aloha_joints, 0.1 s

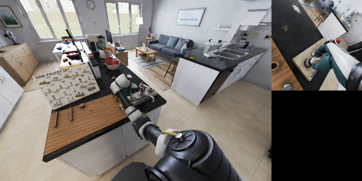R joints 36 15 81 -23 -102 61, 530 -434 106, 0 0 -100, 25 -97 0, 21, tips 15 26 124, 24 62 125, 6 62 125, -10 43 56, -22 41 51. Torso joints 420. Base. Head -42 38. Camera 59 -62 624, 58 -52 -63, -67 -74 0
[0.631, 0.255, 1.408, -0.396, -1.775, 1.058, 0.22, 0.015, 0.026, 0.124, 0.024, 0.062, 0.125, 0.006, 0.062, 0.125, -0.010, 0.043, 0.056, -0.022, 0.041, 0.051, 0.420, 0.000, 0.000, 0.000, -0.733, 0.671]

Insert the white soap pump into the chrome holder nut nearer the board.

[0.604, 0.250, 1.394, -0.396, -1.741, 1.081, 0.06, 0.016, 0.038, 0.121, 0.023, 0.056, 0.123, 0.006, 0.056, 0.123, -0.010, 0.043, 0.055, -0.021, 0.041, 0.052, 0.419, 0.000, 0.000, 0.000, -0.733, 0.671]
